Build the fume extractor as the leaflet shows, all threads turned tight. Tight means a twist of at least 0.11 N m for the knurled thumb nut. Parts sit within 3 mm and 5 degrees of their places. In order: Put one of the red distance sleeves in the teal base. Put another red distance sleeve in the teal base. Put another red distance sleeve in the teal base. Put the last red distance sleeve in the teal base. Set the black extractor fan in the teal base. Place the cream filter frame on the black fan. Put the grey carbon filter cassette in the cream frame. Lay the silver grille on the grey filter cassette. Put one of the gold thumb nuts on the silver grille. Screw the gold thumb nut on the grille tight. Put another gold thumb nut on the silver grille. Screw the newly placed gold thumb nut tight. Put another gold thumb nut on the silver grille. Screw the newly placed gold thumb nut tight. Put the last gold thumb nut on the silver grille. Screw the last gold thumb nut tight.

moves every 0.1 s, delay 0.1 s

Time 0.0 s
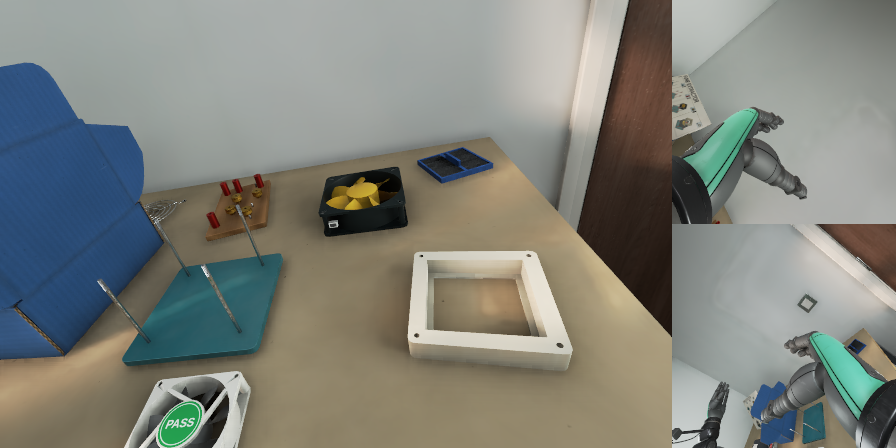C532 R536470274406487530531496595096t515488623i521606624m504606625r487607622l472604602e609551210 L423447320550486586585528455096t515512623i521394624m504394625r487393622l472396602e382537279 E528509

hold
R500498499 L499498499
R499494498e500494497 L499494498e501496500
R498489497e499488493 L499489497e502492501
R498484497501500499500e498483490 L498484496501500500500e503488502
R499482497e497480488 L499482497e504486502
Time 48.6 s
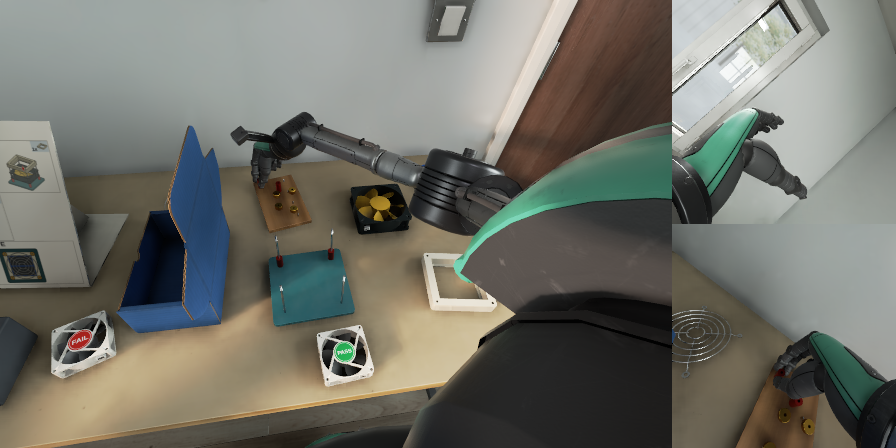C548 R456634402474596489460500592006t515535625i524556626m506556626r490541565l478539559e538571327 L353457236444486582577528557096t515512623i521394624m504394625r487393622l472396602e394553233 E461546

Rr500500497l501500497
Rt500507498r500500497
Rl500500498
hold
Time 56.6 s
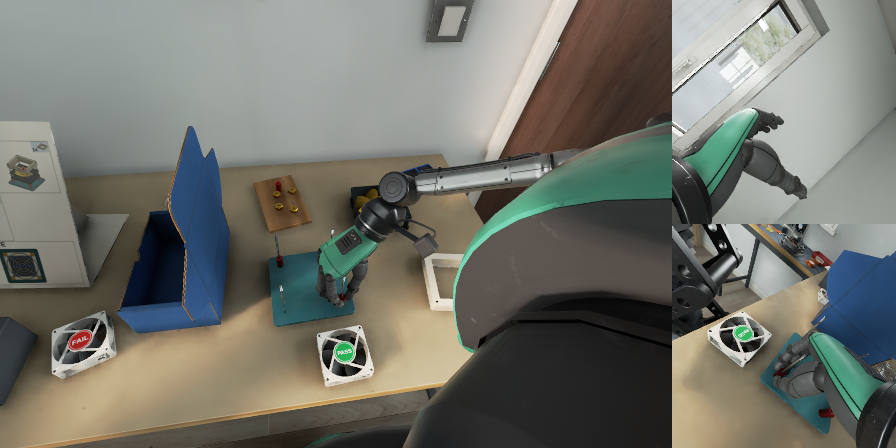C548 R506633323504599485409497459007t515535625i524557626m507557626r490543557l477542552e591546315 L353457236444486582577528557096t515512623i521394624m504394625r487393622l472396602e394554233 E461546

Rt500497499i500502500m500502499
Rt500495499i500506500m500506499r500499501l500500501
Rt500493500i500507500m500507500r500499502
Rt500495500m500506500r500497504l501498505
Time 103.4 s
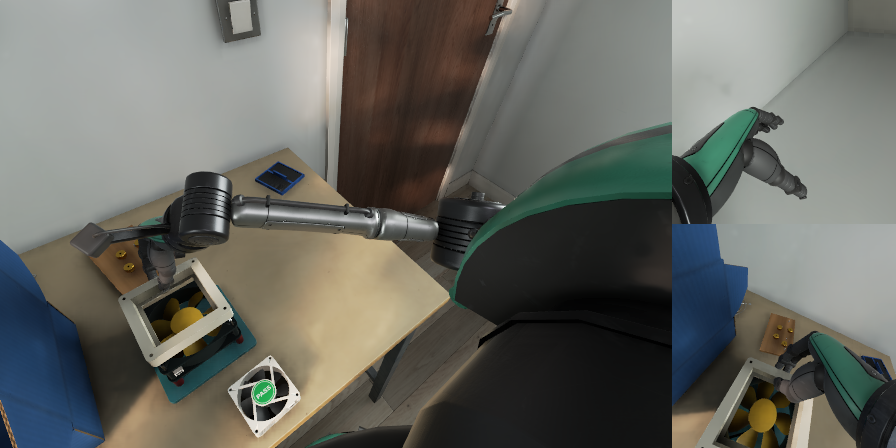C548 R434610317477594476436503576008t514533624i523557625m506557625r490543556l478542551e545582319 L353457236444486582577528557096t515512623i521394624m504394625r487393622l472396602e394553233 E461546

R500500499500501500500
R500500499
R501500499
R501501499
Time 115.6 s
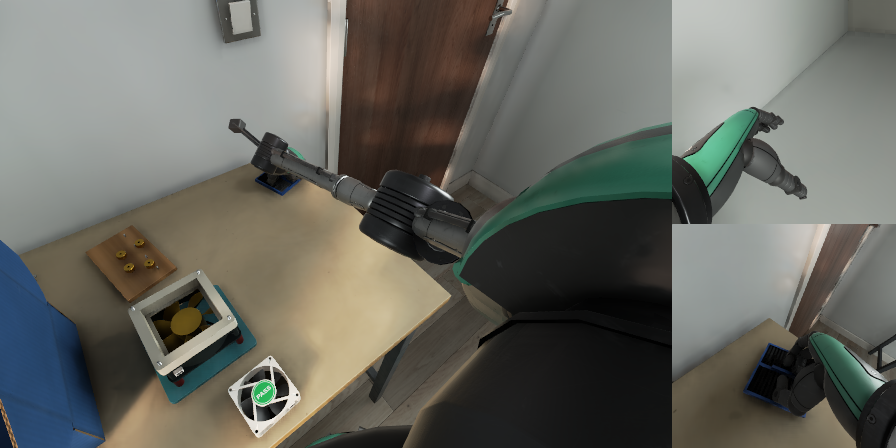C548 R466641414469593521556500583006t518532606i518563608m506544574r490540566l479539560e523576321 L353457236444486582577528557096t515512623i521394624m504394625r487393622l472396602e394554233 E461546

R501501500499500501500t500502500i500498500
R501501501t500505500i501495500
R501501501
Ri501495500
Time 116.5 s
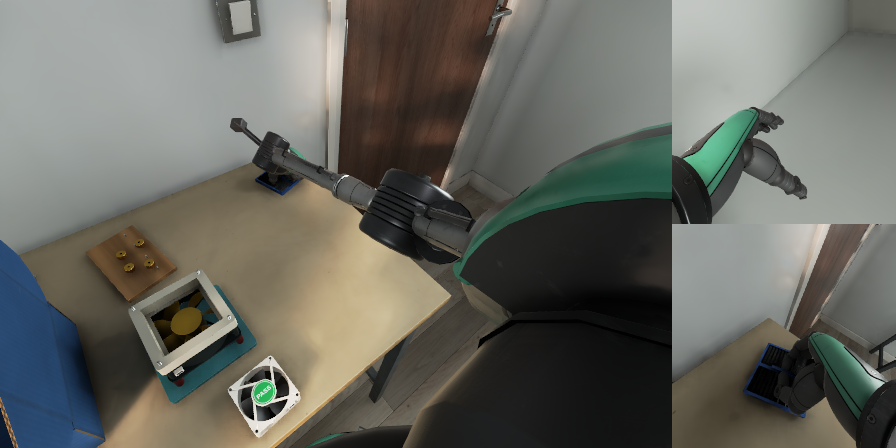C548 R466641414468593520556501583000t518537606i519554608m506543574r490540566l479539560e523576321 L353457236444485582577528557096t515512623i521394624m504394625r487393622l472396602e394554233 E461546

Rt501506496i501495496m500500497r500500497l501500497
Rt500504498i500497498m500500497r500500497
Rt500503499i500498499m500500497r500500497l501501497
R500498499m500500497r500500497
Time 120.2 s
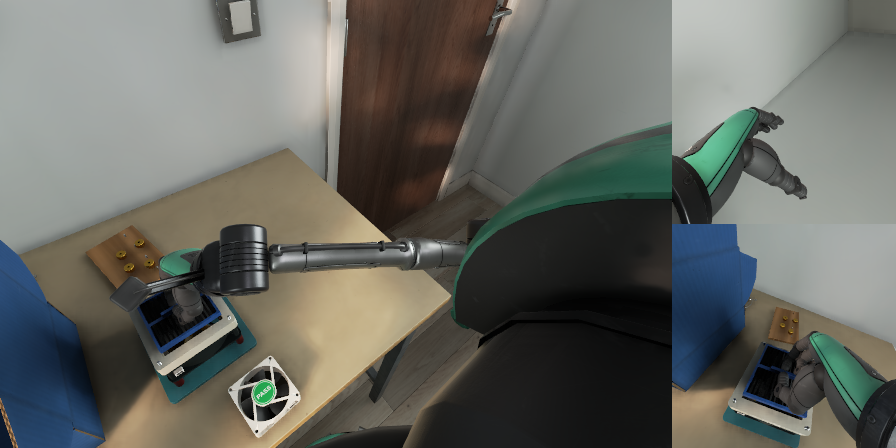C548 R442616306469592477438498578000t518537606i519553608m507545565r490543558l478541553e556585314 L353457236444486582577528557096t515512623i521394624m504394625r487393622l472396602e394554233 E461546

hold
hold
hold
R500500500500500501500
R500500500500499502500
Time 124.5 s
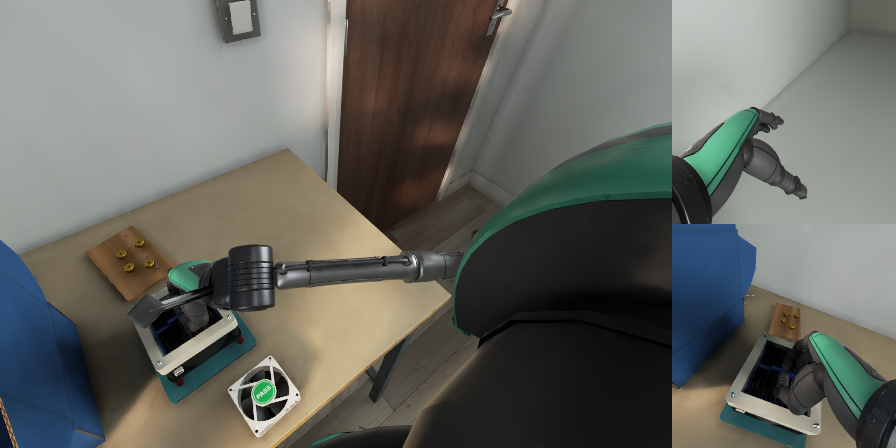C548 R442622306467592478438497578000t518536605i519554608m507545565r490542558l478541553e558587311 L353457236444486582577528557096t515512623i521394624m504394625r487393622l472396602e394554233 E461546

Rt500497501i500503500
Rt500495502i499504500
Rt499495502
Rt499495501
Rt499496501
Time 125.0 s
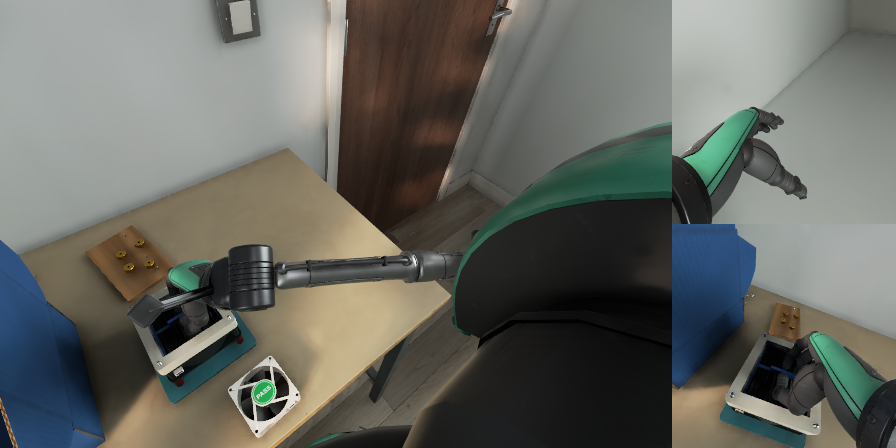C548 R442622307467592478438497578003t519534606i518558608m507545565r490542558l478541553e558587311 L353457236444486582577528557096t515512623i521394624m504394625r487393622l472396602e394554233 E461546

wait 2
Rt499497502
hold
R500499499
R500492499
R500484499
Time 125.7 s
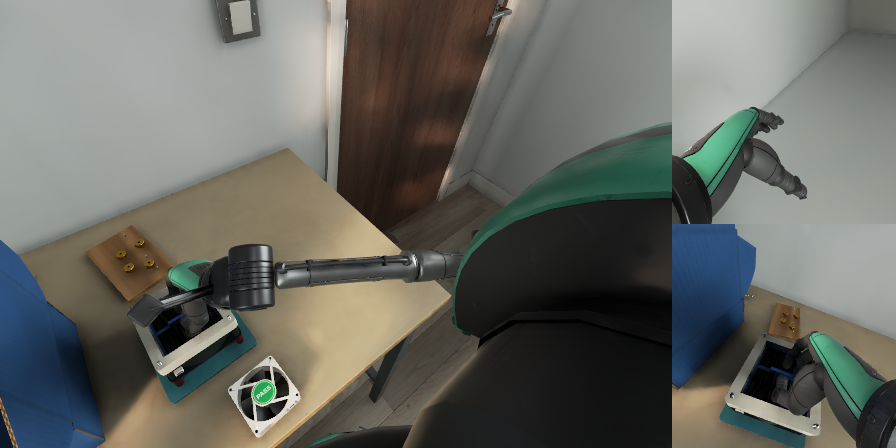C548 R442622307468592478438497579006t518531606i518558608m507545565r490542558l478541553e558587311 L353457236444486582577528557096t515512623i521394624m504394625r487393622l472396602e394554233 E461546

R500475500t500502500i500502500m500499503r500500502l501500502
R500473500t500504499m500499505l500500503
R500474500m500500506
R500479500m500500506r500498505l500500502
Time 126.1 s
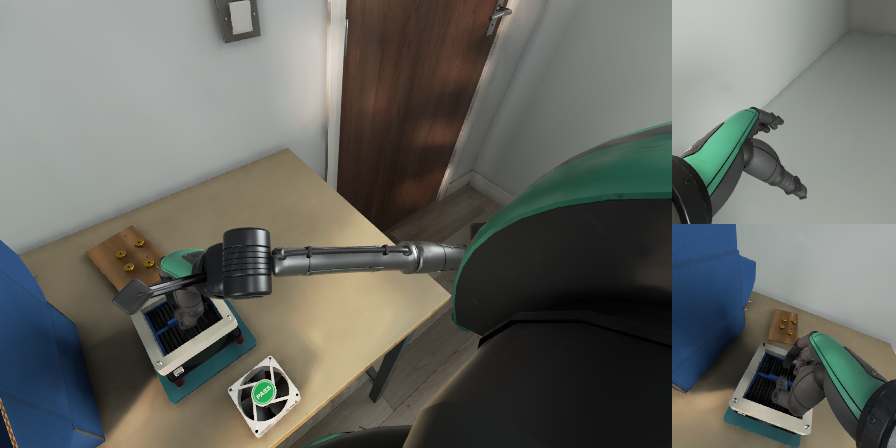C548 R442613306468592478438497579005t518531607i518560608m507544568r490542560l478540555e557586313 L353457236444485582577528557096t515512623i521394624m504394625r487393622l472396602e394554233 E461546

R500487500m500500502r500498504
R500495500m500500502r500498503l501500502
Rm500500502r500500502
hold
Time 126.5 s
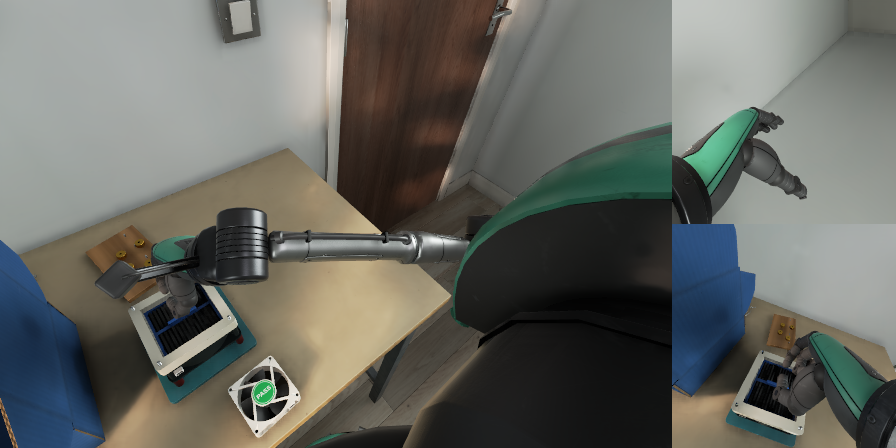C548 R442608306468592478438497578004t518533606i518560608m507544572r490540564l478540557e556585314 L353457236444486582577528557096t515512623i521394624m504394625r487393622l472396602e394554233 E461546

Rr500500501l500499501
hold
E502500
Rl501500501 E516500
E544502
Rl501500501 E580503
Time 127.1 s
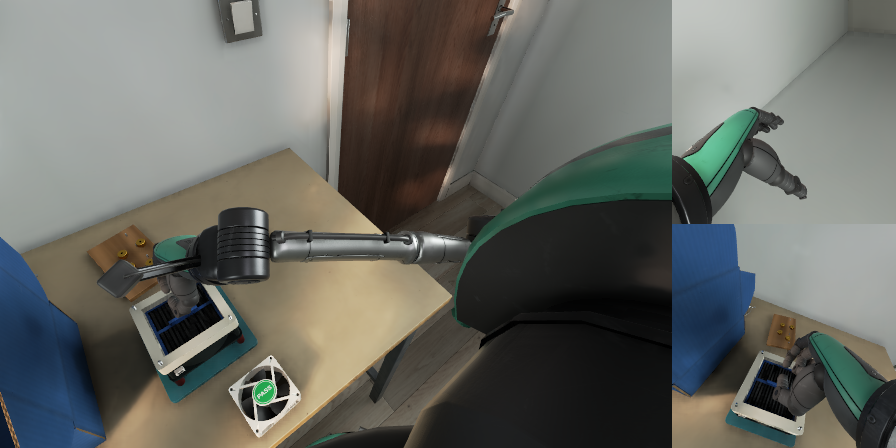C548 R443608307467592479439497579004t518533606i518560608m507543574r490540566l478539559e557585314 L353457238445486583578528556096t515512623i521394624m504394625r487393622l472396602e394554234 E462546

E612505
E633506
E639506
E630506
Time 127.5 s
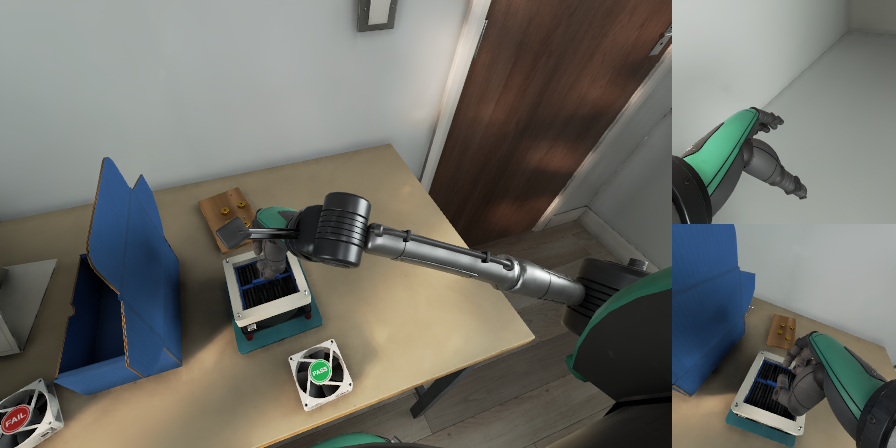C550 R477607322462592492473497596004t518533606i518560608m507543574r490540566l479539560e584584285 L367456292481486597593528523096t515512623i521394624m504394625r487393622l472396602e404553273 E484547

E606504
E571503
hold
hold
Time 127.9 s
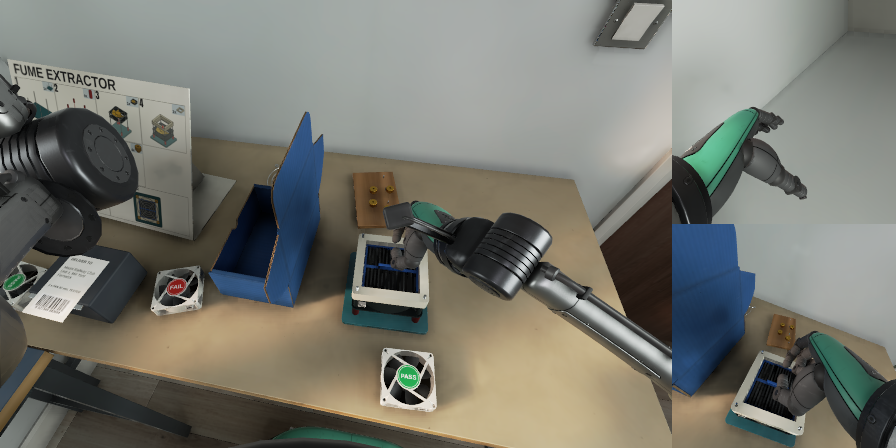C551 R522607321463592511521497598004t518533606i518560608m507543574r490540566l479539560e600584239 L411456345528486595593528477096t515512623i521394624m504394625r487393622l472396602e435553311 E512548

hold
hold
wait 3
Lm500503500
Li498500500m500520498r500513502l500503502
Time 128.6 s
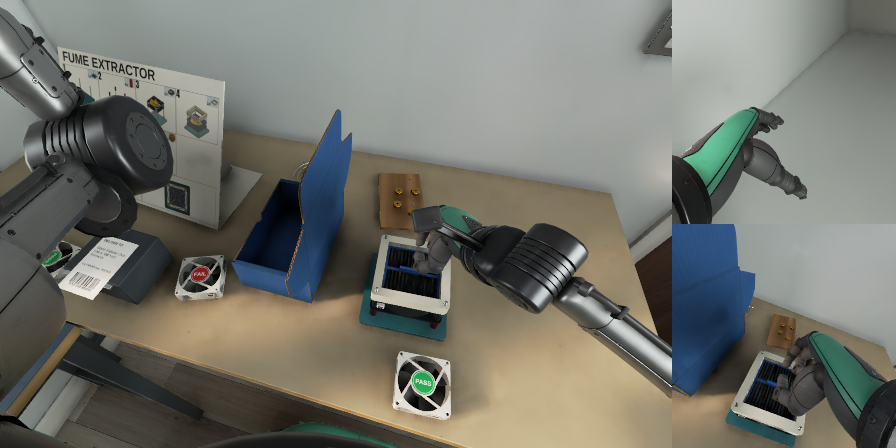C551 R527607320463592513526497596004t518533606i518560608m507543574r490540566l479539560e600584233 L418456350533486593592528472096t515512623i521394624m504394625r487393622l472396602e439552315 E515548

Li496500500m500547483r500540494l502524507
Li495500500m502555459r502560468l506556494
Lm503537455r503549450l507560465
Li498500500m502514469r503522455l504535454
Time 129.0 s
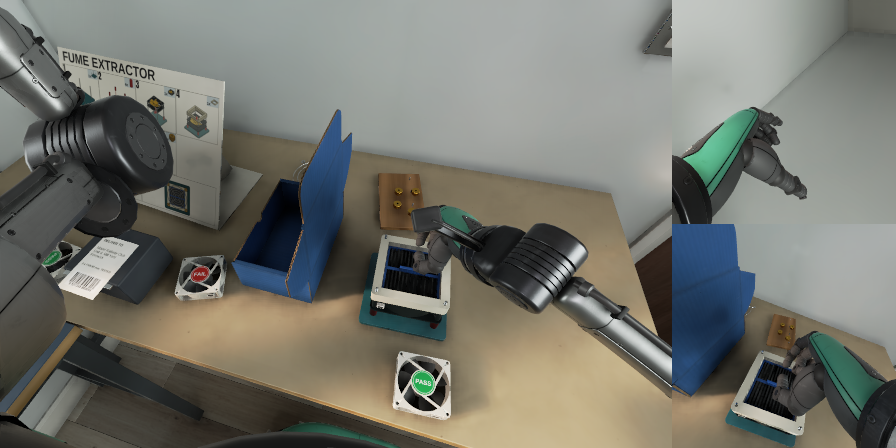C551 R527607320463592513526497596004t518533606i518560608m507543574r490540566l479539560e600584233 L418456350533486593592528472078t515512623i517394624m504443606r487438612l474426609e439552315 E515548

Ll501507468
Ll500499487
R500500500500501500500 Lt500499500i500501500m500500499r500500497l501499495
R508497501501503501500e506496497 L503507503499502502500t500494502i500507502
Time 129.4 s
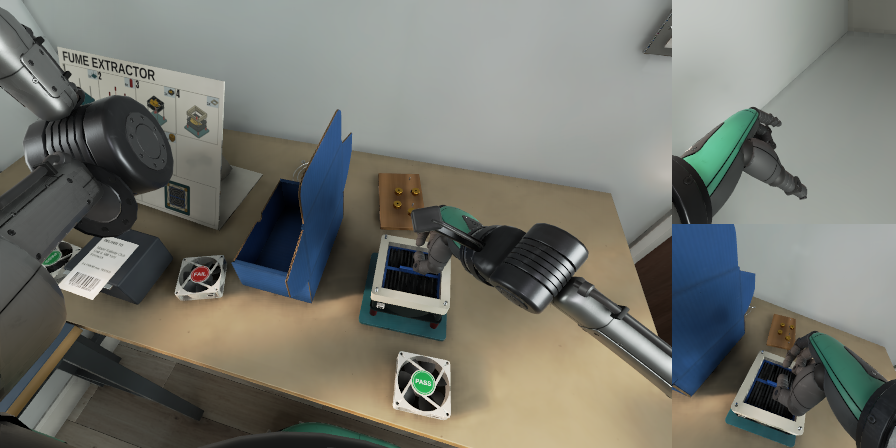C551 R527607320463592513526497596004t518533606i518560608m507543574r490540566l479539560e600584233 L418456350533486593592528472071t515512623i515395624m506457575r490460568l478461563e439552315 E515548

R519494502502506502500e511492491 L508517507496504505500t500489501i500512501
R533490503504510504500e515489482 L514529511494507508500t500485501i500515501
R543487504505514506500e518486476 L519538514492509510500i500511500
R549485505505516507500e520482474 L522544517491511512500t500490500i500511500
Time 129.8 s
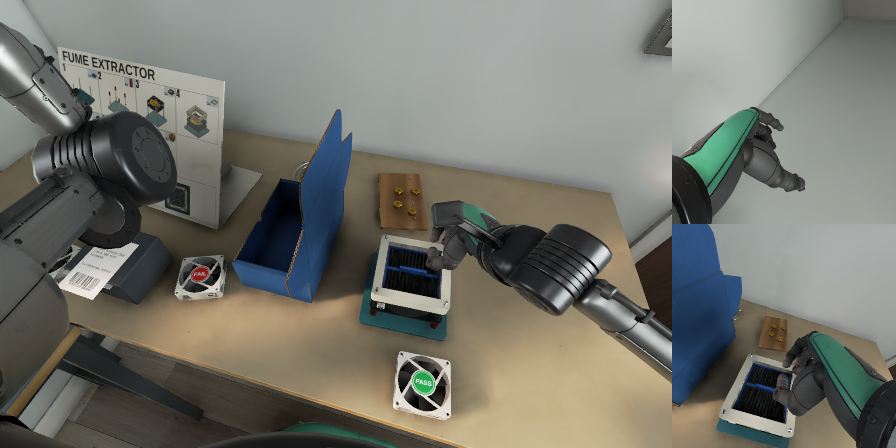C551 R534604321462591519534495594004t518533606i518560608m507543574r490540566l479539560e604581230 L421462352539492592588532466053t515501625i515408626m506457575r490460566l479461560e439557313 E515548

R552484506505517507500e519480475 L522546518490511512500t500489500i500512500
R552484506506517506500e517479475 L522547519490511512500t500489500i500511500
R552485505506517506500 L522547520489512513500t500490500i500512500
R551484505506518507500 L523546519490512513500t500491500i500512500
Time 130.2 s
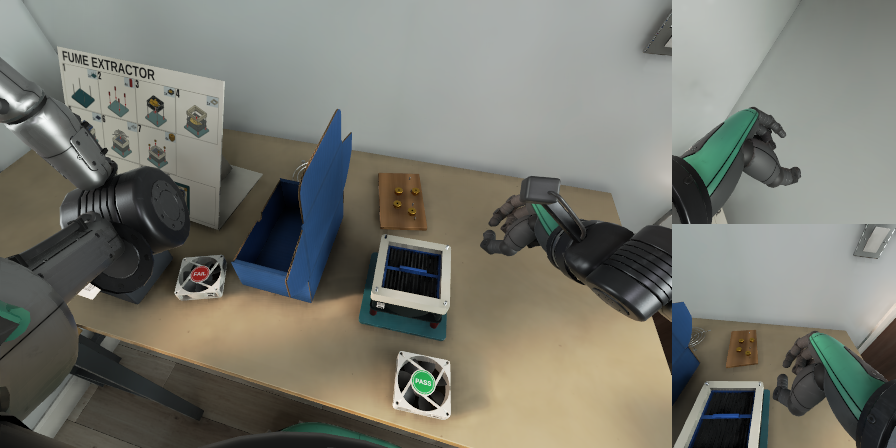C551 R555598324460585535556493583004t518533606i518560608m507543574r490540566l479539560e612573219 L430482360552511585576540448033t515487625i515422626m506457575r490460566l479461560e440571307 E515548

R551484506506518507500 L523546519490511513500t500491500i500508500
R552484506506517507500 L523547519490511512500t500490500i500506500
R552485506506517506500e509480487 L523547520489511512500t500495499i500507499m500500499l500500499
R551485506505517506500 L523547520490512512500t500499500i500502500
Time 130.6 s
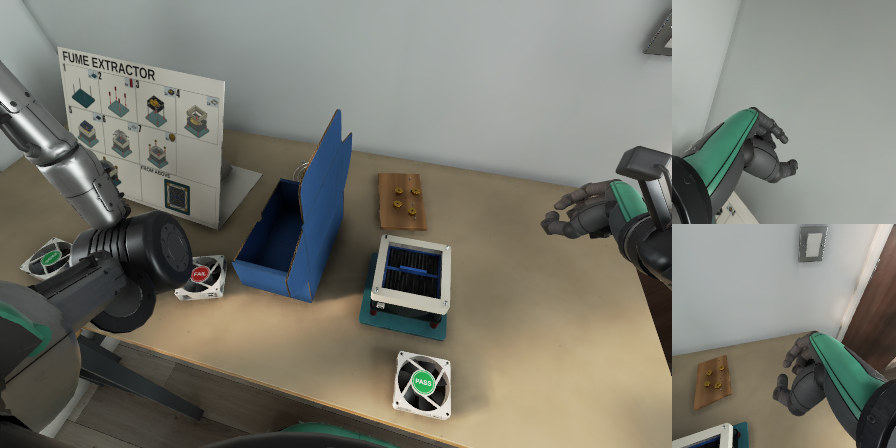C551 R576591327462577551575493566004t518533606i518560608m507543574r490540566l479539560e617565211 L440502367561533572558543431016t515476625i516434626m506457575r490460566l479461560e439580300 E515548

R551484506505518507500 L523546520490512513500t500497500
R550484506506517507500 L524546520490511513500t501485496i502514495m500500499r500500499l500500499
R547486505506516506500 L524546520490511513500t500499500i499500500
R538489504504513504500 L524547520490511512500t499501501i499496501m500500501r500500501l500500501
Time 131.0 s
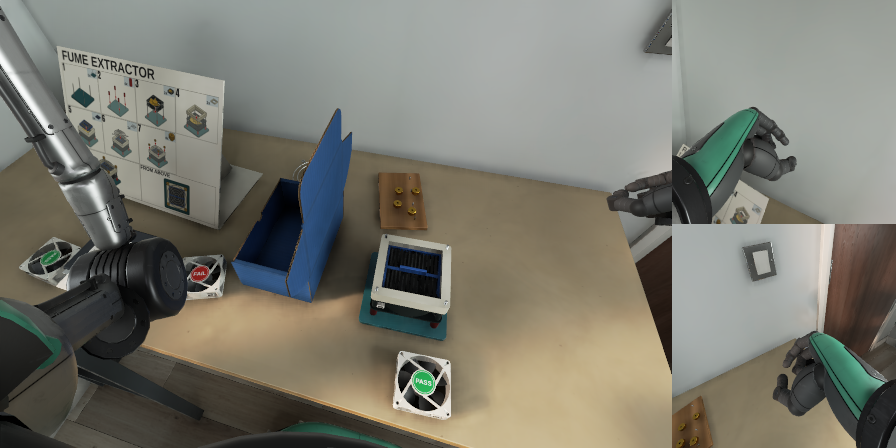C551 R598584330469569565589497545004t518533606i518560608m507543574r490540566l479539560e619558207 L450522375563554556538541417005t516469624i516440625m506457573r490460566l479461559e437585295 E515548

R528491503503510503500 L524547520490511512500r500500501
R516495502502506502500 L524547520490511512500
R507498501501503501500 L524547520490511513500
L524547520490511513500
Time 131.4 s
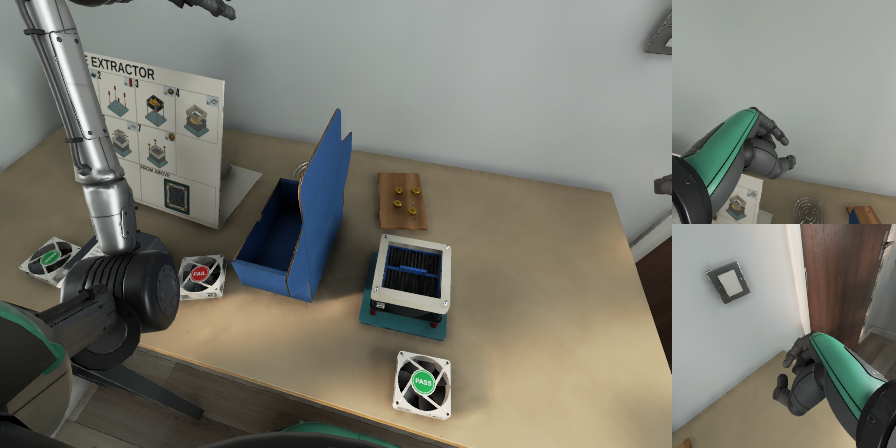C551 R610580331476564573595500531004t518533606i518560608m507544574r490540566l479539560e619558206 L460543382560571537517533407008t515470625i515437625m506457574r490460566l479461560e435586293 E515548

L525547520490511512500
R499500500 L525547520490511512500
L525547520491511512500
L525547519491511512500
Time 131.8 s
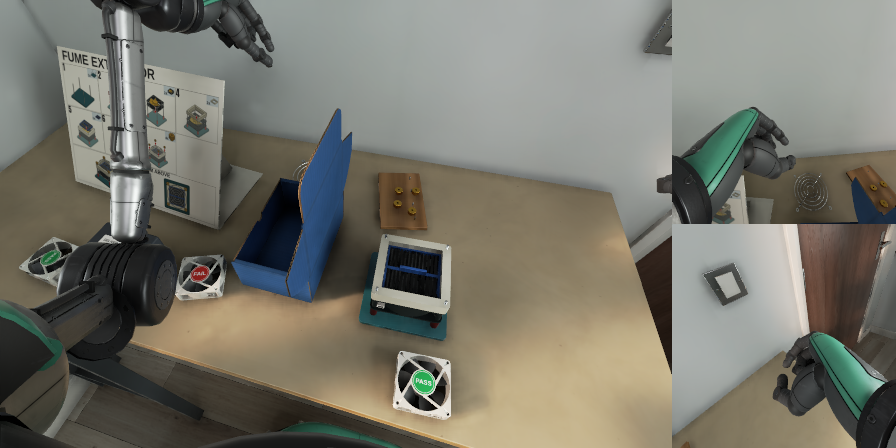C551 R611580332477564573595500530004t518533606i518560608m507544574r490540566l479539560e619559206 L470563390550585516497521402008t515470625i515437625m506457575r490460566l479461560e435584296 E515548

L525548519491511512500
L522550517492509511500
L518552514494507509500
L513554509496505506500
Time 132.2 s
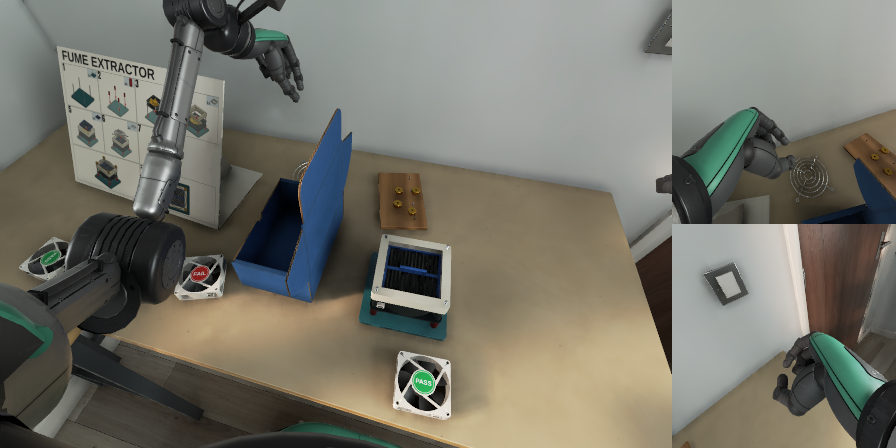C551 R610580332477564573595500531004t518533606i518560608m507544574r490540566l479539560e619559206 L479584397536593498479506402008t515470625i515437625m506457575r490460566l479461560e438578301 E515548

L508555506498503503500
L504555503499501501500
L501553501
L500544500
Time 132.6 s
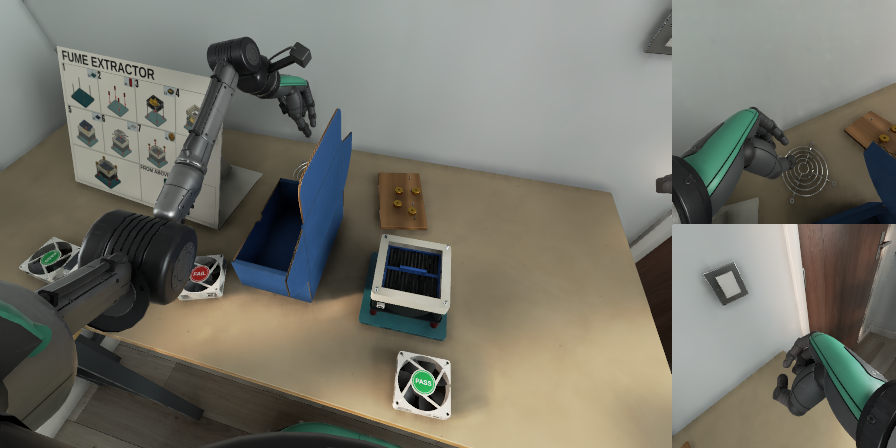C551 R610580332477564573595500531004t518533606i518560608m507544574r490540566l479539560e619559206 L483607399530595491474500404008t515470625i515437625m506457575r490460566l479461560e441579301 E515548

L500533500
L500518500
L500508499
hold
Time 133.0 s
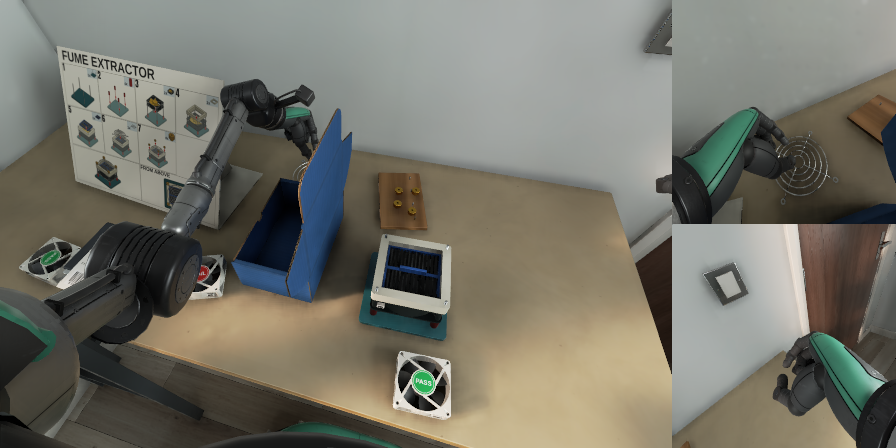C551 R610580332477564573595500531004t518533606i518560608m507544574r490540566l479539560e619559206 L483621399530595492474500403008t515470625i515437625m506457575r490460566l479461560e442582299 E515548

hold
L500499500
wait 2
L501509499
L502518498500501500500
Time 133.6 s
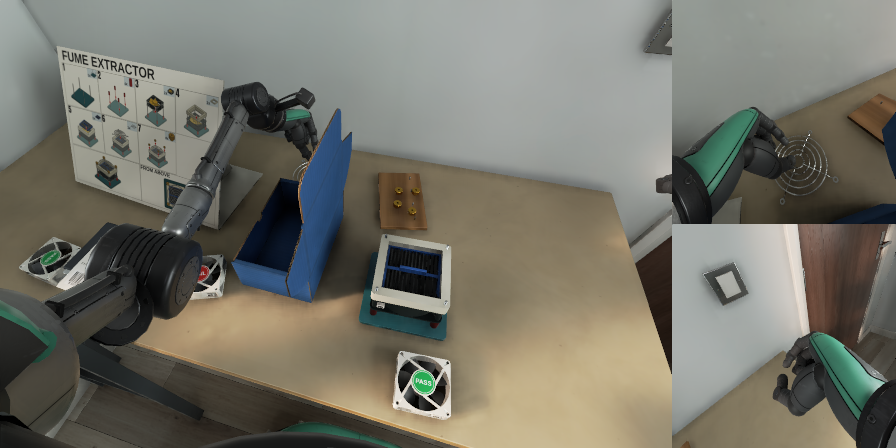C551 R610580332477564573595500531004t518533606i518560608m507544574r490540566l479539560e619559206 L483622399530595492474500403008t515470625i515437625m506457575r490460566l479461560e442582298 E515548

L503526498
L503526499500501501500e499499500
L502524499e498498501
L500519499
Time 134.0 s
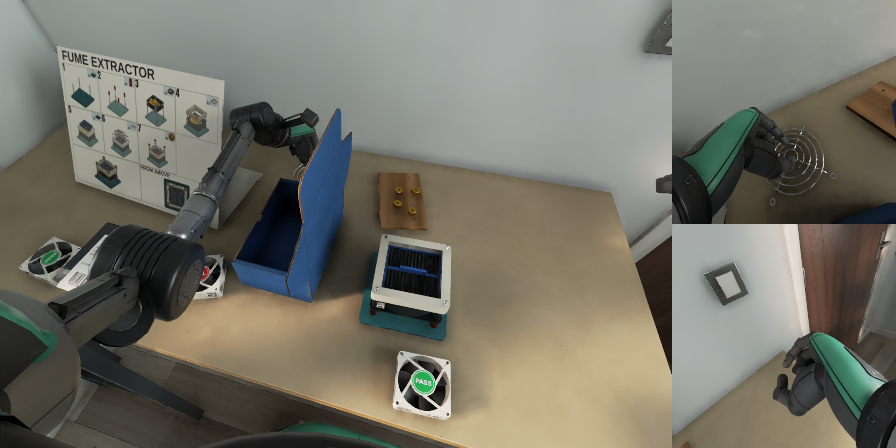C551 R610580332477564573595500531004t518533606i518560608m507544574r490540566l479539560e619559206 L484632398529595491473499404008t515470625i515437625m506457575r490460566l479461560e443582298 E515548

L500511499
hold
L500500500
hold
Lt501500499
hold
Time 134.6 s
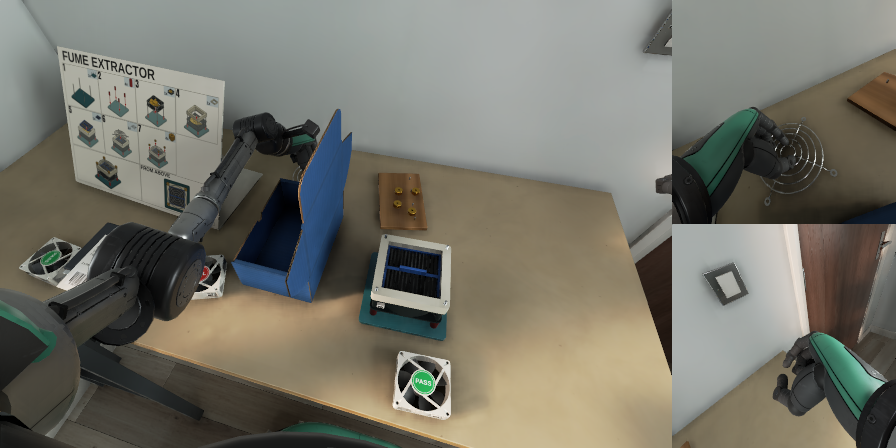C551 R610581332477564573595500531004t518533606i518560608m507544574r490540566l479539560e619559207 L484636398529595491473499404008t515470624i515437625m506457575r490460566l479461560e443582298 E515548

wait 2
Lt499498500i500503500
L500501499501500499500t499496500i500505500
Li501505500
Lt500496501i500499500
Lt500496500
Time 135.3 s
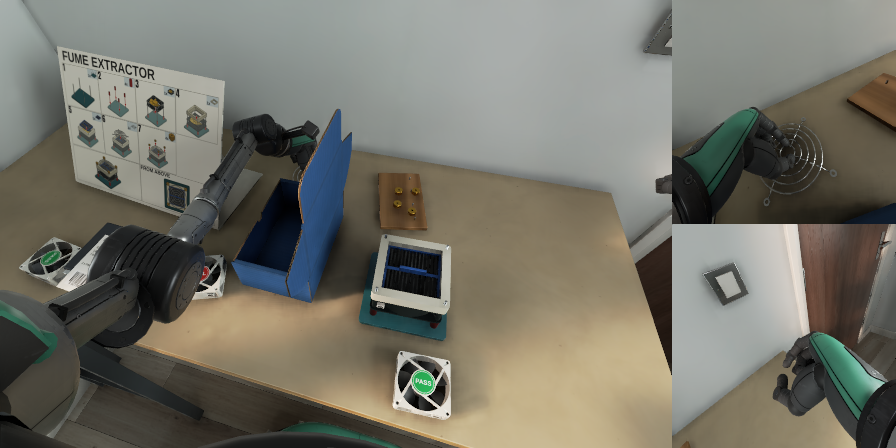C551 R610580332477564573595500531004t518533606i518560608m507544574r490540566l479539560e619559207 L484636398530595492473501404005t515468624i515440626m506457574r490460566l479461560e443583298 E515548

Lt500495500
Lt500494500
hold
Lt500497499i501505499
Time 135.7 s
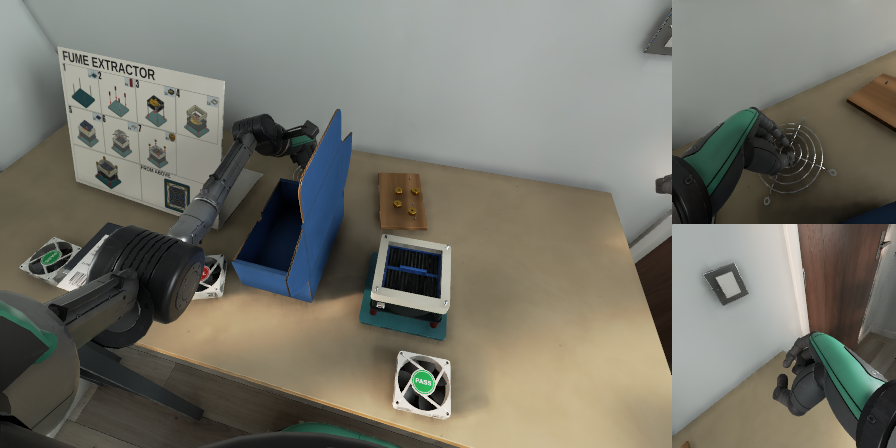C551 R610580332477564573595500531004t518533606i518560608m507544574r490540566l479539560e619559207 L484636398530595492473501404001t516464625i515438626m506457574r490460566l479461560e443583298 E515548

Lt500493497i501510497m500500497r500500498l500500498
Lt500488495i502515495r500500497
Lt501487495i502515495m500500497l501500497
L499500500m500500497r500500497
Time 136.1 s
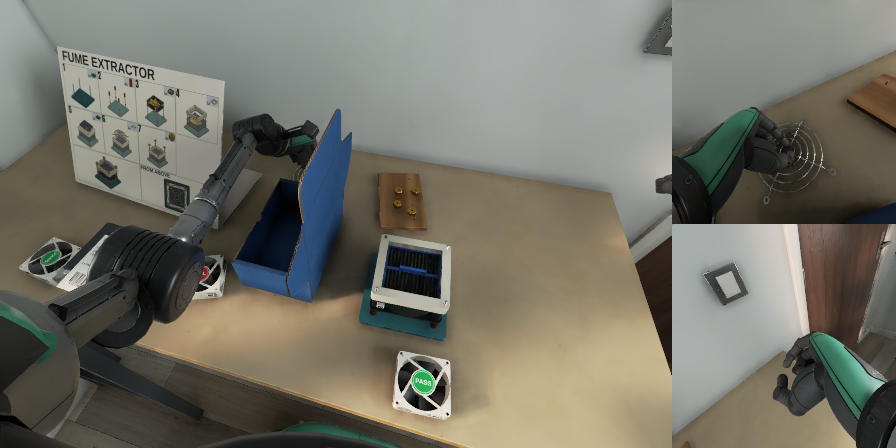C551 R610581332477564573595500531004t518533606i518560608m507544574r490540566l479539560e619559207 L484636398530595492473501404000t516463624i515439625m506456572r490460564l479461558e443583298 E515548

L499494500m500500497r500500497l501499498
L499486500m500500497r500500497l500500498
L500478500t501490497i502510497m500500497r500500497l500500498
L500474500t500494498i501506498m500500497r500500497l500500498
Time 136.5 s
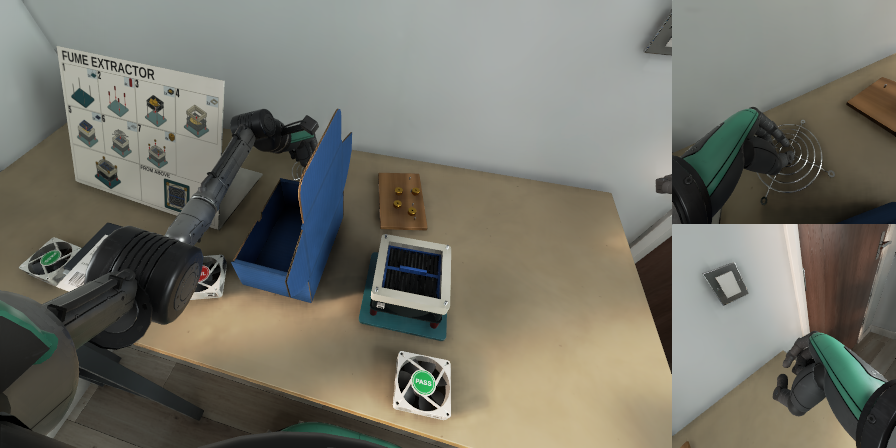C551 R610580332477564573595500531004t518533606i518560608m507544574r490540566l479539560e619559206 L484633398530595492473501404000t516463624i516440625m507456568r491460561l479460555e442583297 E515548

L500476500m500500497r500499498l500499498
L500482500m500499498
L500491500r499498499l500499499
hold
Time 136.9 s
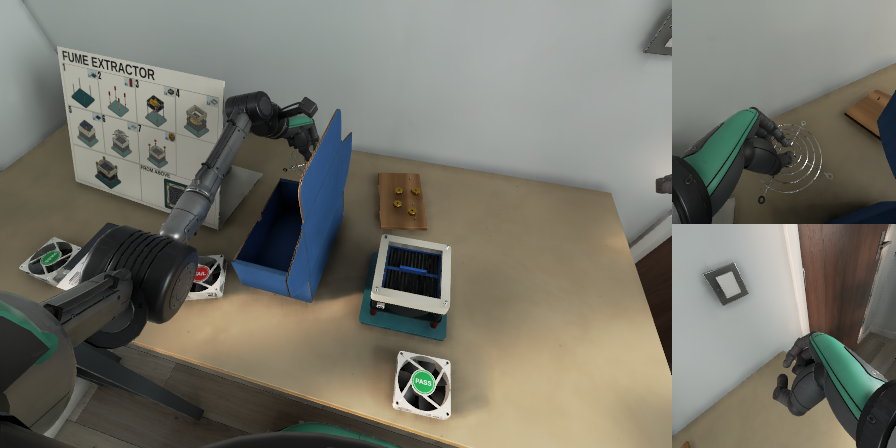C551 R610580332477564573595500531004t518533606i518560608m507544574r490540566l479539560e619559207 L484624398530595492473501404000t515463624i516440625m507456565r491459558l479459553e441583298 E515548

hold
L500488500
L500474500
L500459500
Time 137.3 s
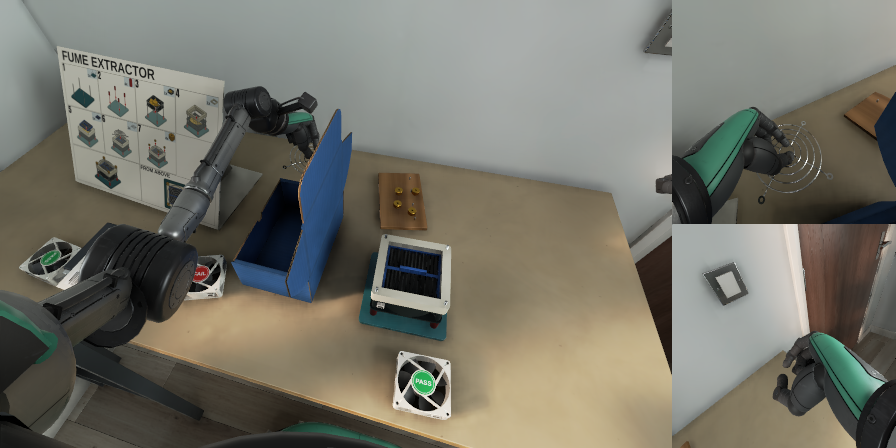C551 R610581332477564573595500531004t518533606i518560608m507544574r490540566l479539560e619559206 L484621398530595492473501404001t515463624i516440625m507455565r490458558l478459553e441582298 E515548

L500451499
L499445500
L499443500t501493498i501507498
L500443500t501494498i501505498m500500499r500499499
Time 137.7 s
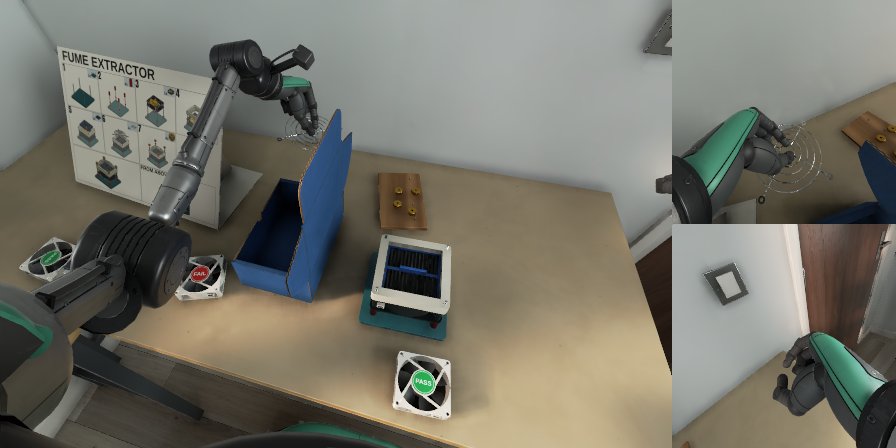C551 R610580332477564573595500531004t518533606i518560608m507544574r490540566l479539560e619559207 L484601398530595492473501404001t515463624i516440625m507455565r490458558l478459553e439579301 E515548

L501443500r500499500
L501443500m500501500
L500443499
L500445499
